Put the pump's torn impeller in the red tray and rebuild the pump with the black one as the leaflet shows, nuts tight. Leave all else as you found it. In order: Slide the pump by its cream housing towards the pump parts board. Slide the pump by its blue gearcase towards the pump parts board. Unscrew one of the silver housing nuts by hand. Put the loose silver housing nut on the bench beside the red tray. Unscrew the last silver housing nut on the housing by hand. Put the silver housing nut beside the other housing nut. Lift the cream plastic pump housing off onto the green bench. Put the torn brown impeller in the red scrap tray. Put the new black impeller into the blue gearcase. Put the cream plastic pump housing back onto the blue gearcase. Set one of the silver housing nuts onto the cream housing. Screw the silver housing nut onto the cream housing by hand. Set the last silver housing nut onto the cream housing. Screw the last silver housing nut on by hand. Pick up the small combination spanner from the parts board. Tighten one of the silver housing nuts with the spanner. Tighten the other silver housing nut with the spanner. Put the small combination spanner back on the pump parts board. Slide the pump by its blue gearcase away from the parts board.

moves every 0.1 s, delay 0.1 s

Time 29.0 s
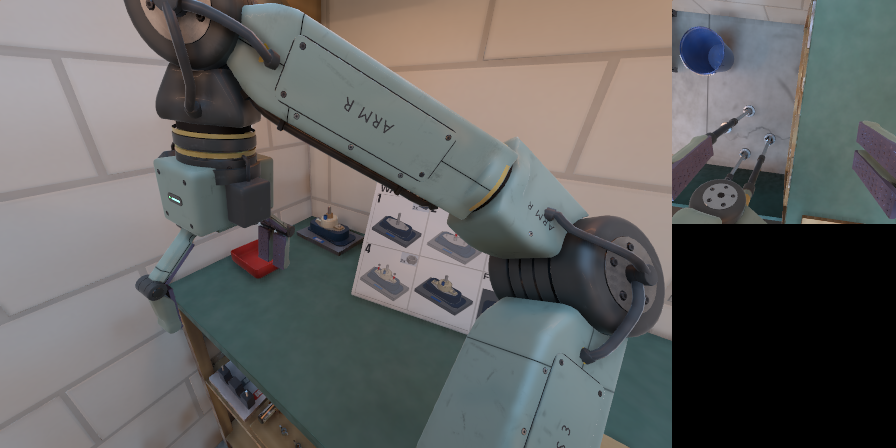C527 R470550305489599501552504585120e552538297

hold
R500497500
R500491500e500491500
R500483500e500482500
R500476500e500477500
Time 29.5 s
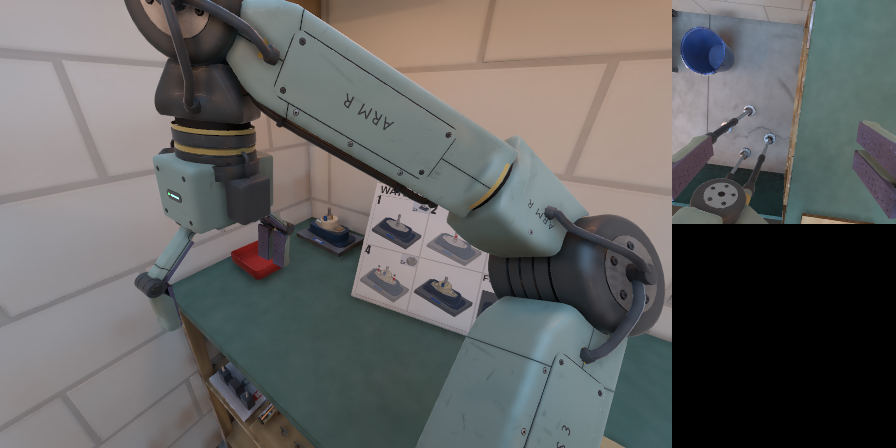C527 R470549305489599501552504585120e552537297

R500473500e498475500
R500474500e499476500
R500476500e500477500
R500478500e500477500
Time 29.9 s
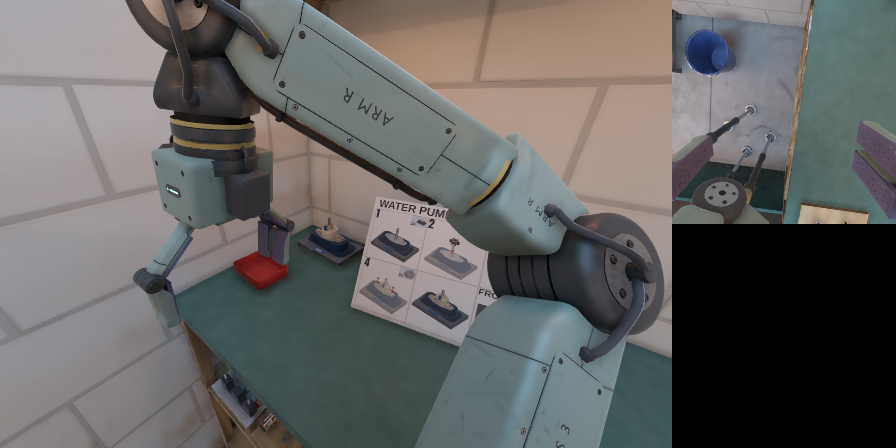C527 R470548305489599501552504585120e552538297

R500481500e501479500
R500488500e502484500
hold
hold
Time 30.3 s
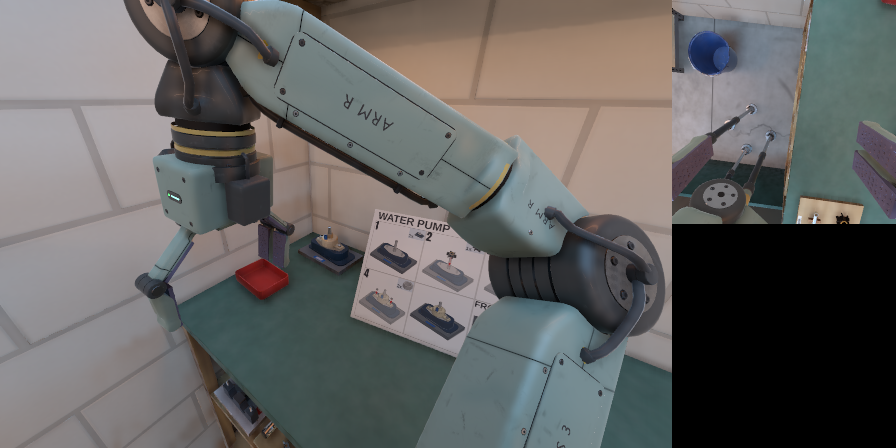C527 R470550305489599501552504585120e552538297

hold
hold
hold
B501501499
B504506494
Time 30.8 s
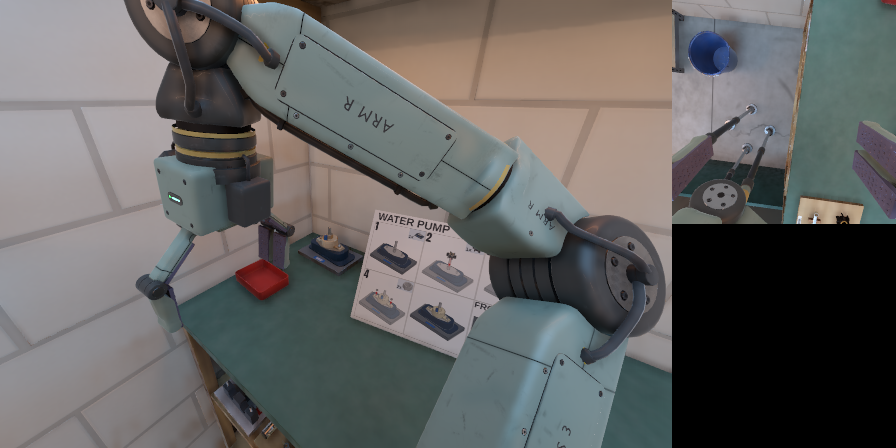C527 R470550305489599501552504585120e552537297

B509513485
B514522476
B519528469
B523534463
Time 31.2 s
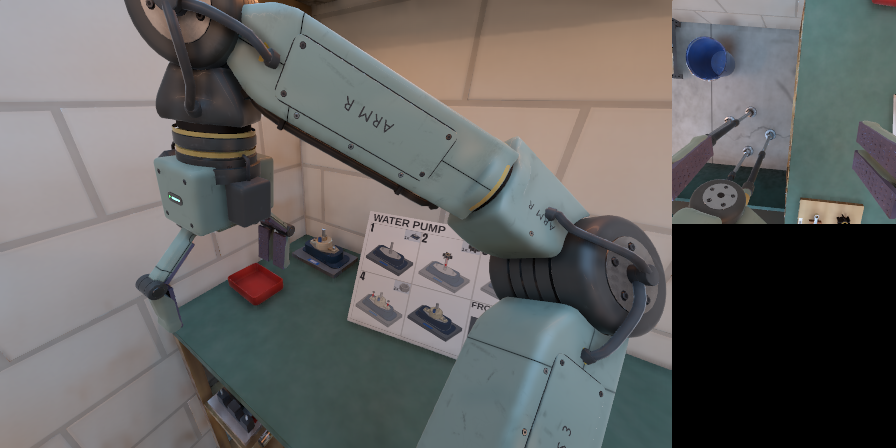C527 R470549305489599502552504585120e552537297

B526537459
B527538457
B528539455
B526537458
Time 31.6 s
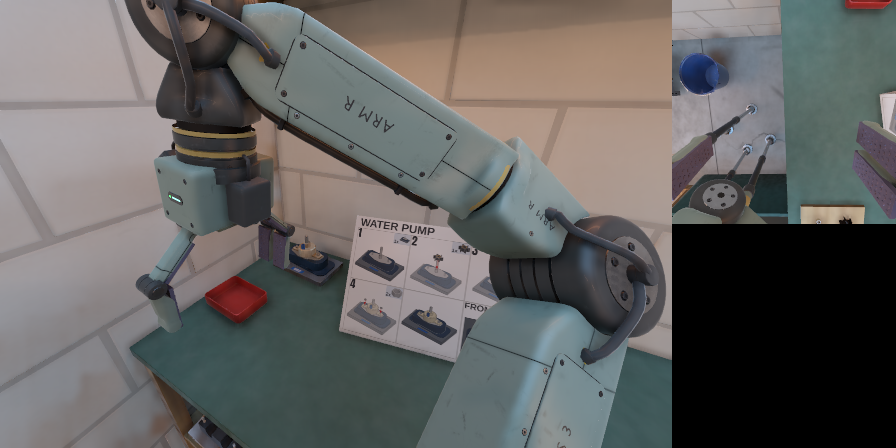C527 R470550305489599501552504585120e552537297

B524534462
B520528469
B515521476
B510514483
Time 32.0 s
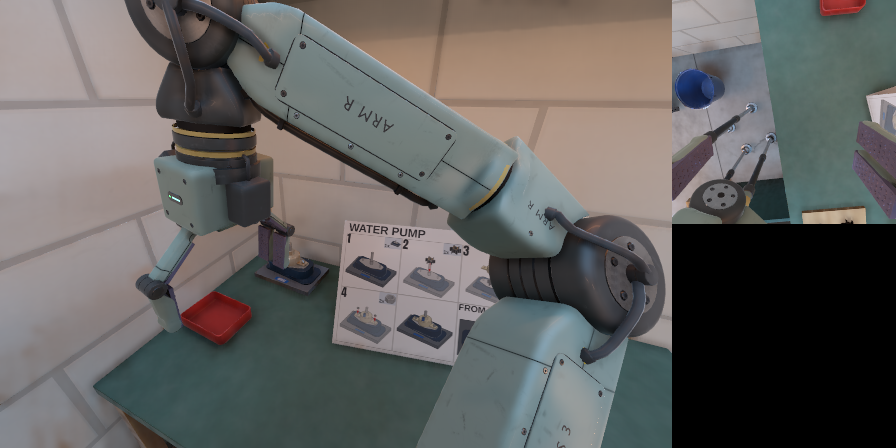C527 R470550305489599501552504585120e552537297

B504506492
hold
hold
hold
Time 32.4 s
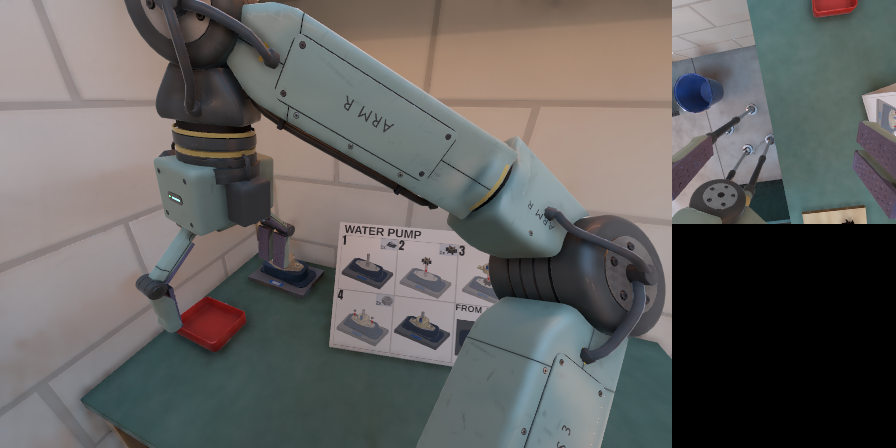C527 R470550305489599501552504585120e552537297

hold
R498506514501502502460
R497512530503504503460
R496518546504507505460
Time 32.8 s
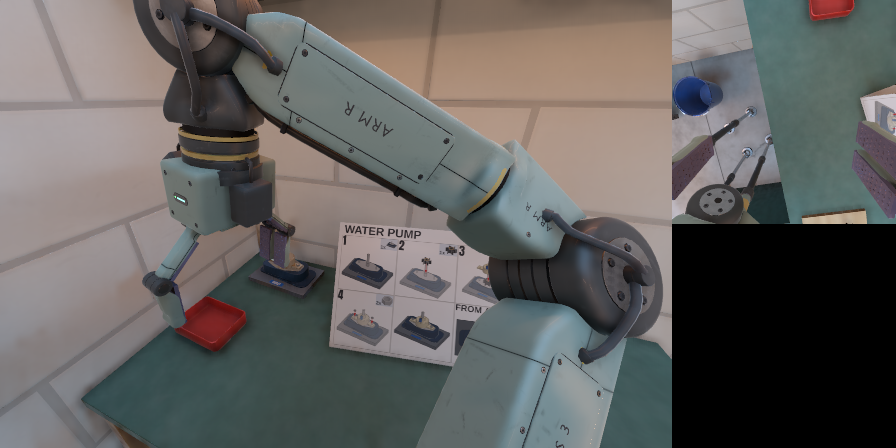C527 R469551309488599503553504584117e552538297

R494522556505508506462
R494524560506509507500
R493525562507509507500
R494524562508509507500
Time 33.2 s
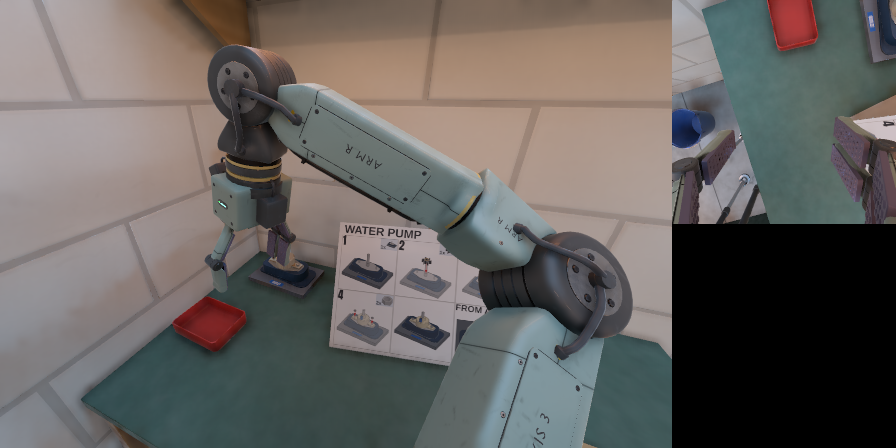C527 R466562335479597512563504577080e554547303

R494524563508510506500
R494524563508510506500
R493524563508509506500
R493524563508509506500
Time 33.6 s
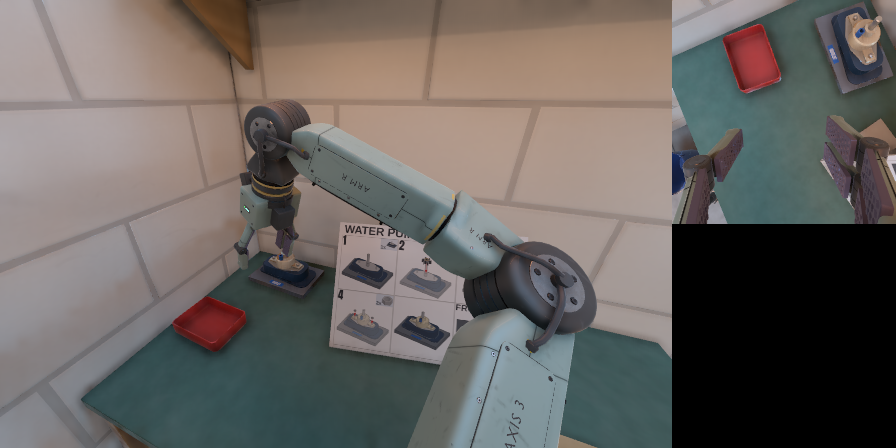C527 R464571361474593524573503569076e552553308

R493525564509510506500
R494524562509510505500e490520516
R494524562509510505500e488519516
R494524563509510505500e486518516
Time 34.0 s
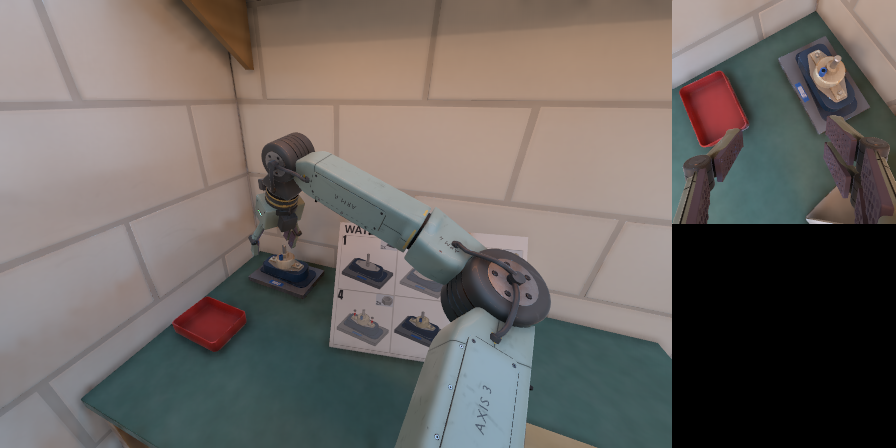C527 R461580384471589536580502560076e549559313

R494523562509510505500
R494524562510510504500
R494523559509509504500
R495519550508508503500
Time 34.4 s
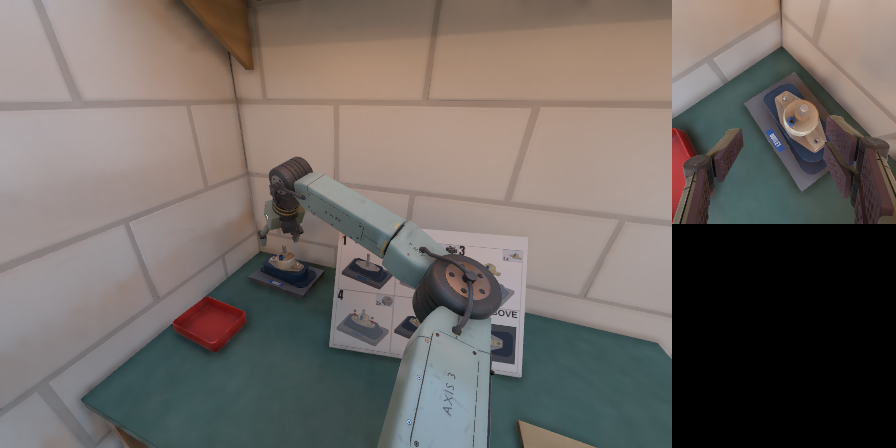C527 R459591409472582550587500548076e541566320

R497513536506506502500
R499506519
R500502506502501501500
R500499501
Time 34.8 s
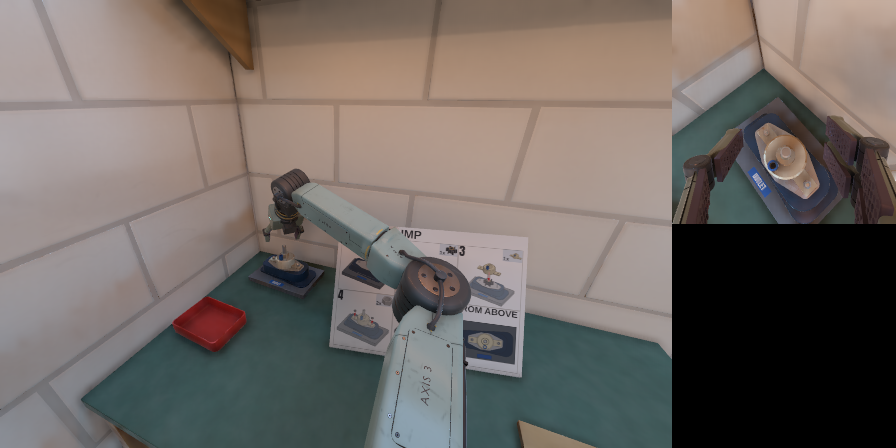C527 R457596422473579556590500543076e534570324

hold
R500502500
R501515498501501500500
R503529497
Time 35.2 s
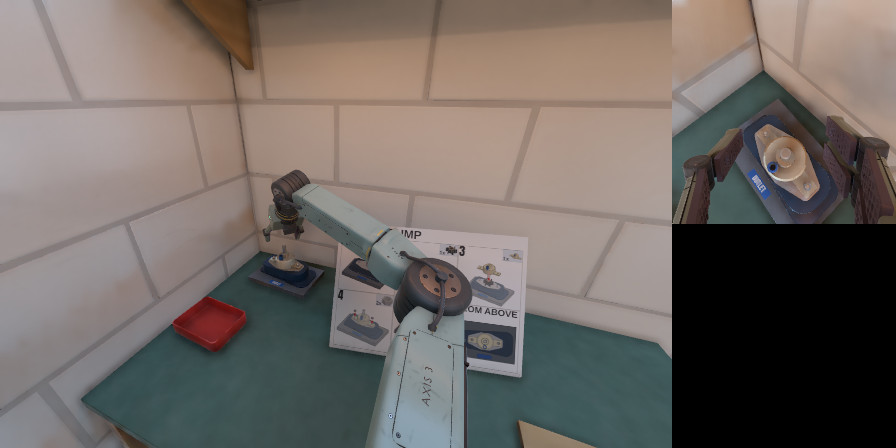C527 R457596422473578557591500543076e535570324

R502534498
R501530500
R500523500
R500517500
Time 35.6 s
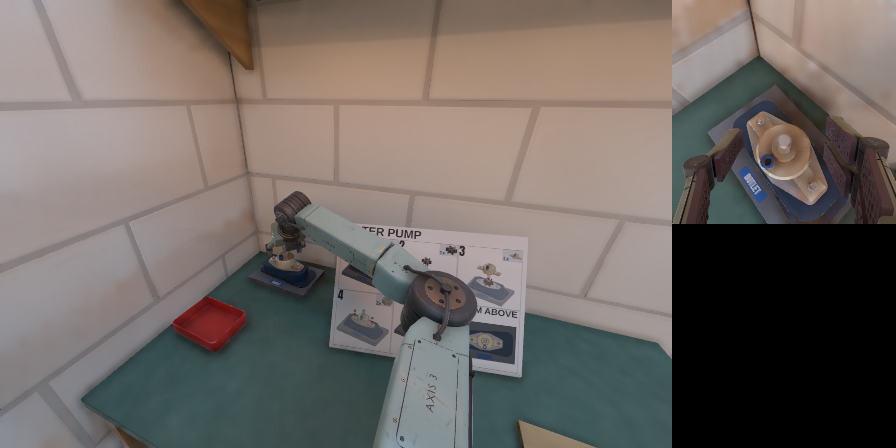C527 R458609421474578557591500542076e538576324

R500513500
R500511500
R500507500
hold
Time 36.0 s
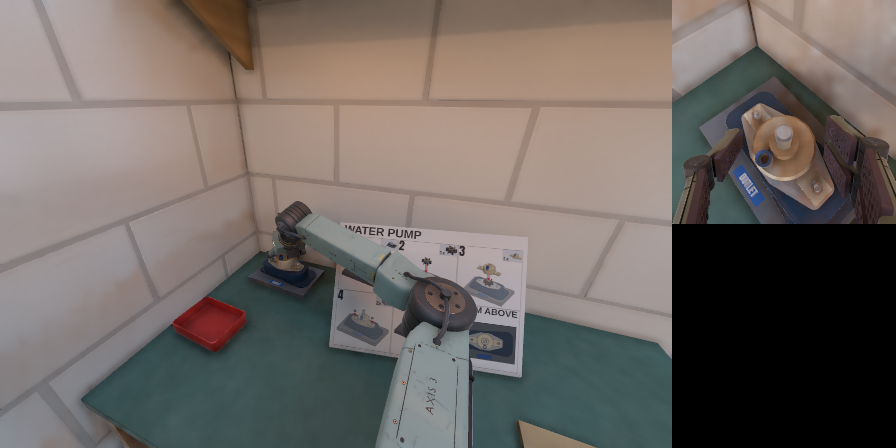C527 R458615421473577557591500542076e539579324

hold
R500500500500500500460
R500500500500500500460
R500500500500500500460
R500500500500500500460
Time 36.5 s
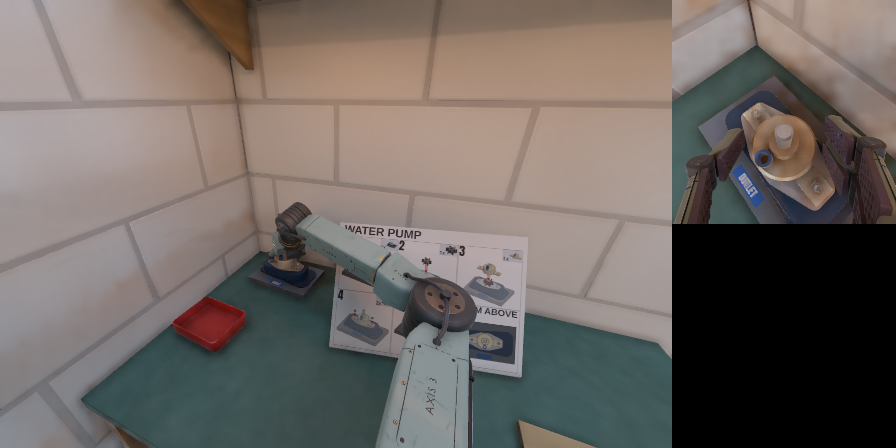C527 R458615421473577557591500542067e539579324

R500500500500500500460
R500500500500500500490
R500500500500500500490
R500500500500500500490
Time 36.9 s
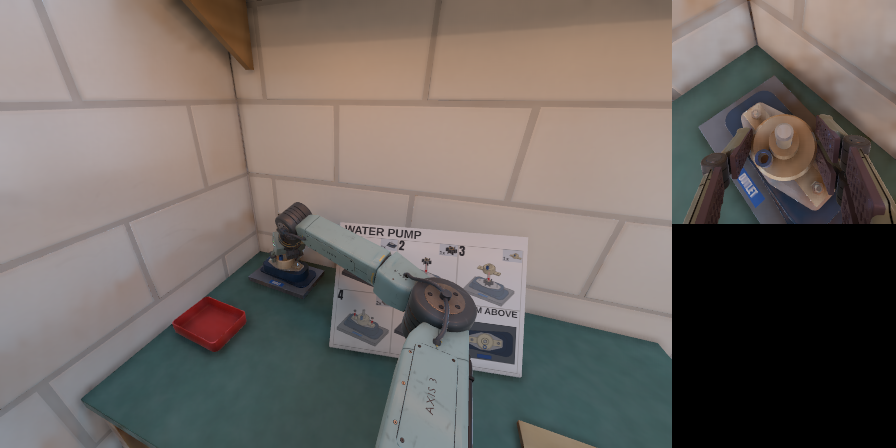C527 R458615421473577557591500542058e539579324

hold
hold
R500499498
R501499495
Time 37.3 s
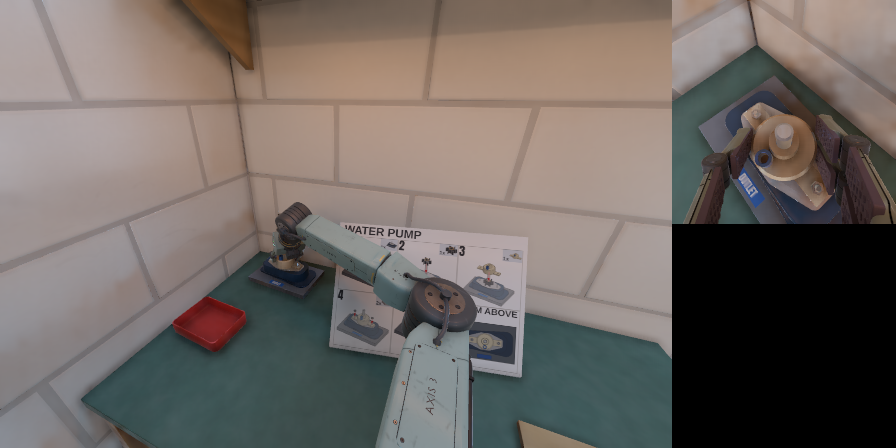C527 R458615421473577557591500542058e539579324

R501499493
R502498491
R502498488499499499500
R503498484
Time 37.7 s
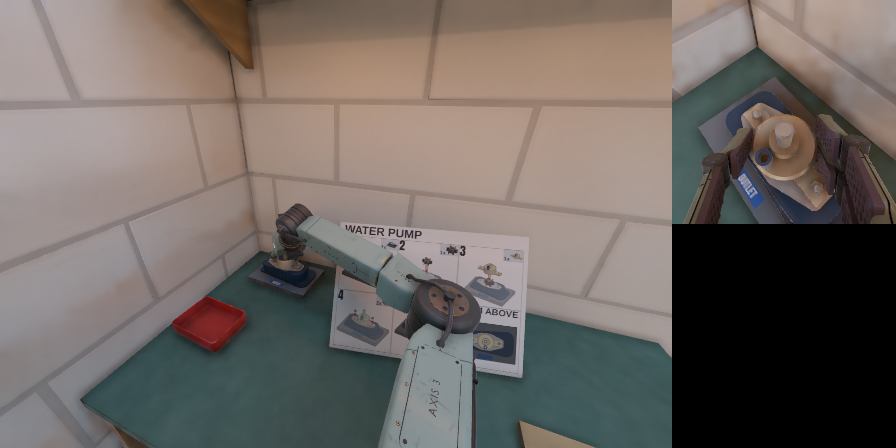C527 R458615420473576559591500542058e540579323

R503498479
R503498475497500499500
R503498474
R503498474497499500500
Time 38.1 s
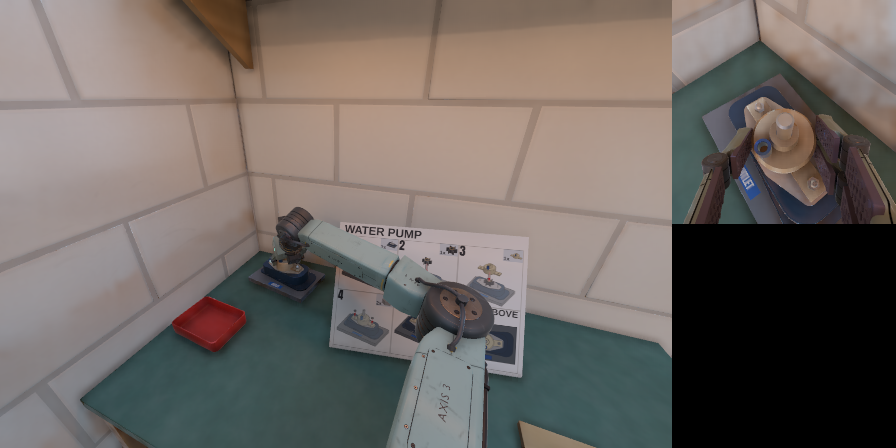C527 R460615415473576560590498543058e544579321

R502498473
R502498473497497499500
R502498473
R502498473
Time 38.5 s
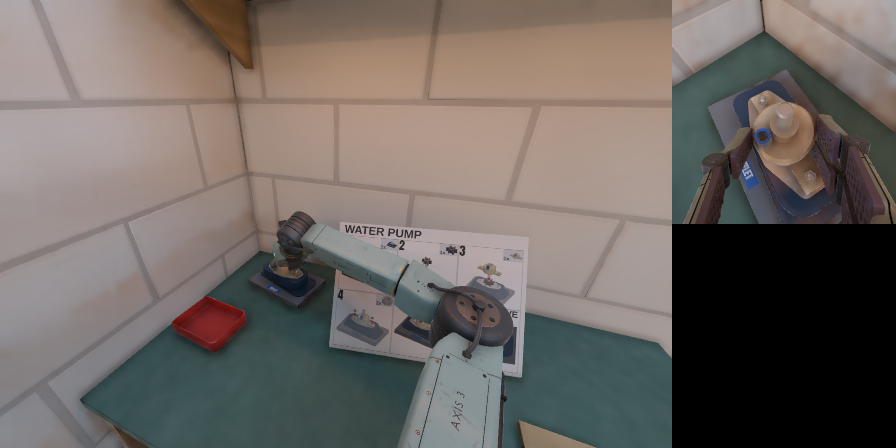C527 R461615408472576558590499544058e548579318

R501498473498497500500
R501498473
R499501476498498500460
R499500501500500500460
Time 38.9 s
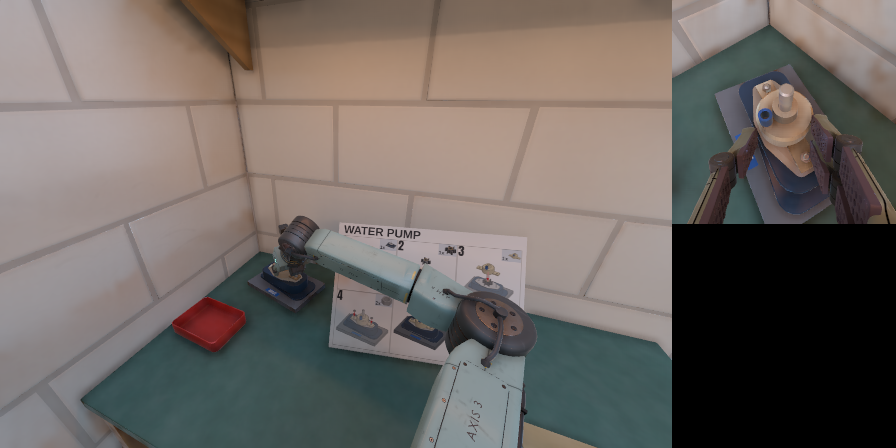C527 R463613401472576559589498545050e553578315

R500499512501501500460
R501499511501500501460
hold
R497504502500499501500
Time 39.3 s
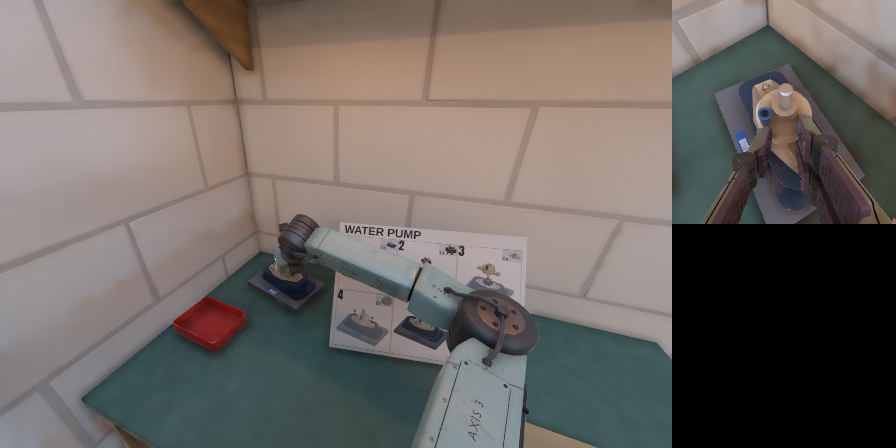C527 R463613402473575560589497545018e553577314

R498502502500500501505
R498501500
R497497497500499500500
R500491496
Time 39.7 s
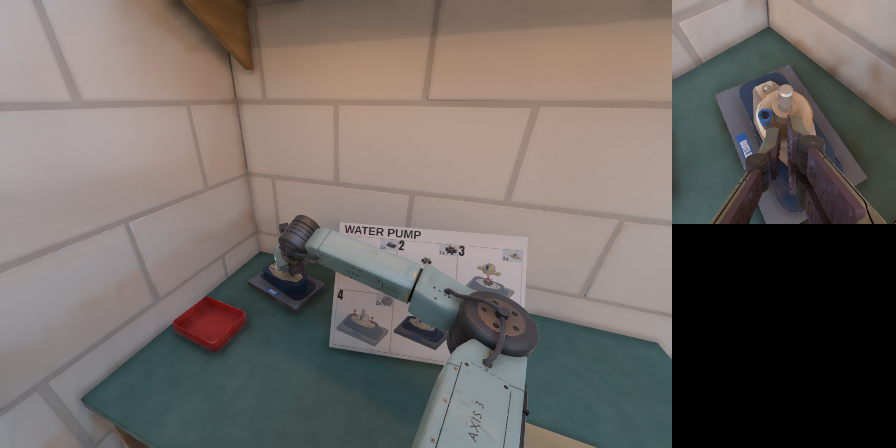C527 R463612402472575560589498545010e554578314

R503486496
R503483496
R501483498
R500482500
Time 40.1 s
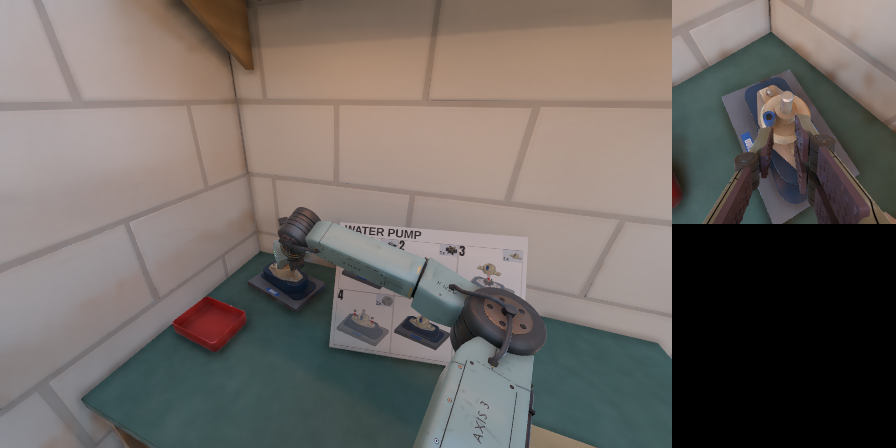C527 R464607400472575560589497545020e555575313

R500483501499500500540
R500485502497497498540
R498490505493493496540
R496494509486487492540
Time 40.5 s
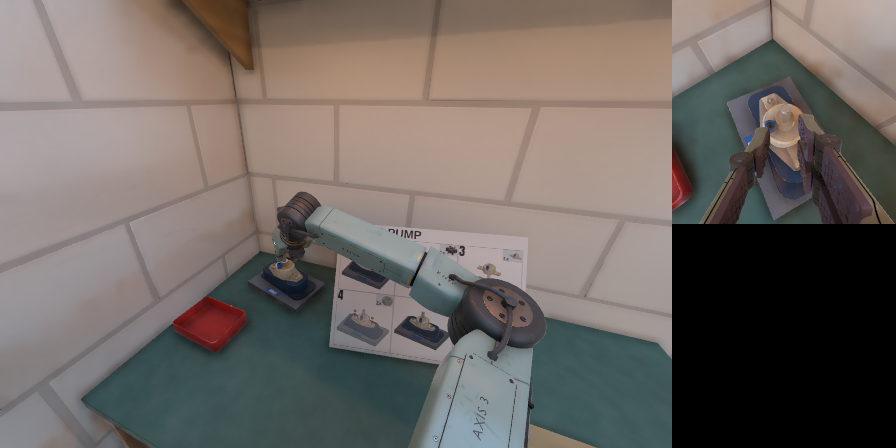C527 R464600402472579555587497549034e551571315

R495498513480482487540
R494500515478479484540
R494503514480480484540
R495506512483482484539
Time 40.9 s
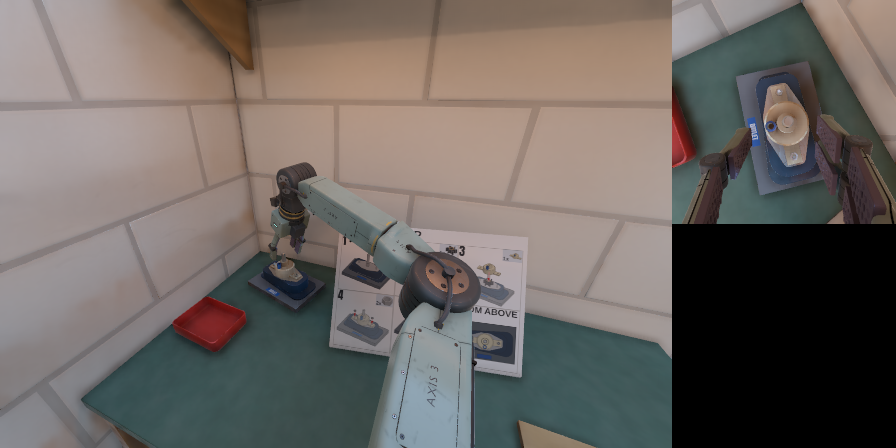C527 R462600407479595522570499572070e529565325

R496510510487485486500
R498510507491490490500
R500506504496495494500
hold
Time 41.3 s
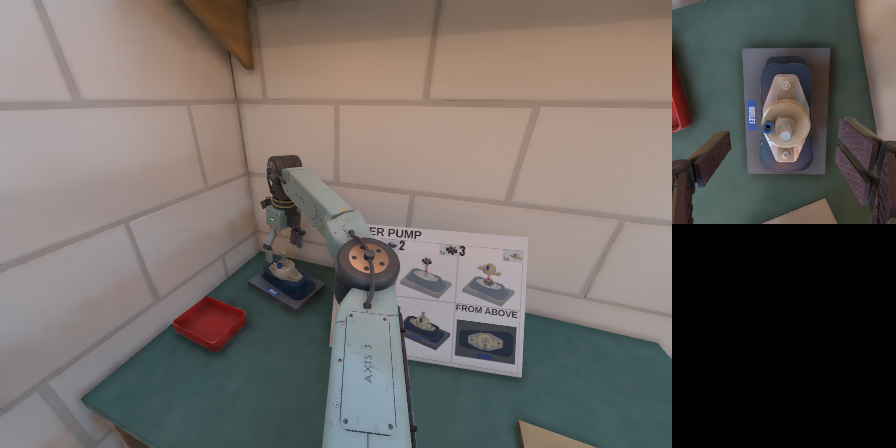C527 R460603410489599505558502582100e511564330

R501500500
hold
hold
hold
hold
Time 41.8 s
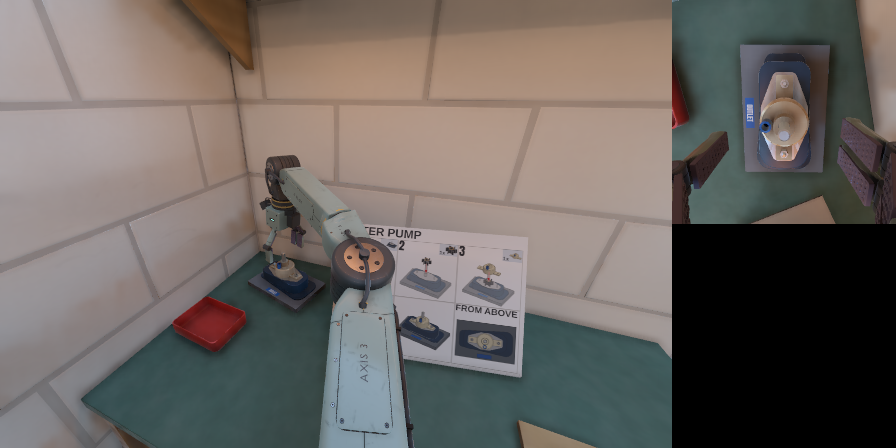C527 R461603410491599506558501582100e509564330

hold
R501500500
hold
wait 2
R500508500500500500484
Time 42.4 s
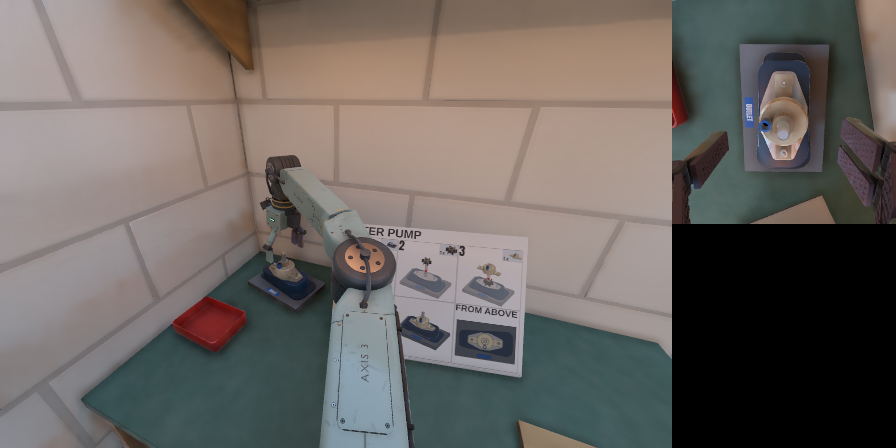C527 R461603410491599506558501582100e509564330

R501516499
R501527499
R501533500
R500535500
